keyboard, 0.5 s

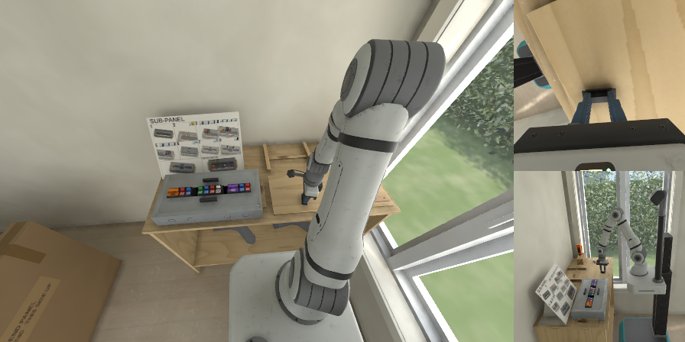R 217 659 413, 0 100 -1, 14 1 99, 27. Base. Head -5 49. Camera 694, 0 76 66, 100 0 0

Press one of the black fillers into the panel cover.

> a46 r66 q1 x12
